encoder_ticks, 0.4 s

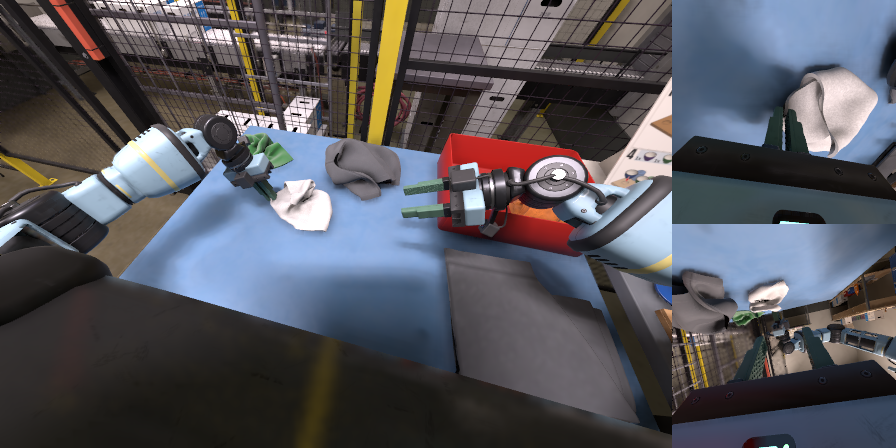R joints 99 46 -80 101 -52 43 -60, 509 -50 162, -1 90 -44, -100 -1 0, 50. L joints 80 50 -54 84 84 -81 34, 563 308 25, 6 -35 -93, 14 -92 36, 6. Torso joints 405. Base. Head 14 54. Camera 185 18 500, 56 14 -81, 25 -97 0
3172,2566,1138,3195,1459,2538,1366,50,2962,2616,1433,3002,3003,1121,2432,6,405,0,0,2048,2212,2668

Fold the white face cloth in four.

3173,2567,1138,3195,1459,2538,1366,50,2981,2619,1441,3022,3009,1096,2455,7,405,0,0,2048,2212,2668
